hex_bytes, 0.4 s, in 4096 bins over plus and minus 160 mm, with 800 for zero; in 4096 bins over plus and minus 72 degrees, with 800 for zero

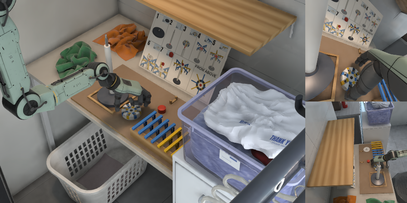R -134 1378 1476, 0 100 0, 96 0 30, 100, tips 19 -4 149, 31 116 150, 8 115 150, -13 49 80. Camera 1437, -2 68 73, 100 3 0

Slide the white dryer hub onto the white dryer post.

8047FD94780180080E34A8018358008017CB8008007B2800800800800
